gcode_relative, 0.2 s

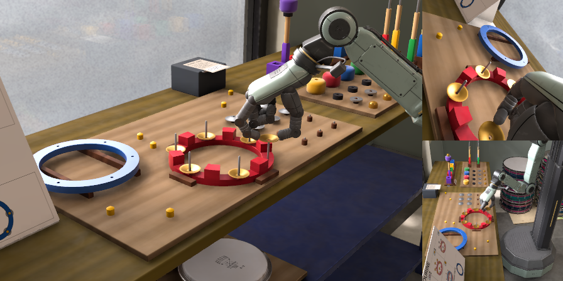R 462 229 850, 0 0 -100, 81 59 0, 20, tips 23 29 129, 23 83 130, 8 54 78, -13 51 70. Camera -97 1175 1320, 55 -74 -40, -80 -60 1

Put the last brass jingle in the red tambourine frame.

G91 G1 X-0.1 Y-1.0 Z-14.0 A0.0 B0.0 C0.0 S4.3
